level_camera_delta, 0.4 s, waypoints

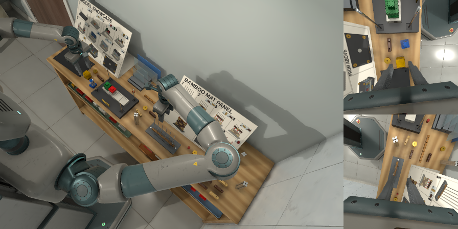R 46 947 462, 0 100 0, 56 0 83, 40. L -413 1071 800, 0 100 -1, -56 0 -83, 52. Base. Camera 1141, 8 89 44, 100 -9 0

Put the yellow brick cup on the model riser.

R498500500 L501537498500503500500 B500500500
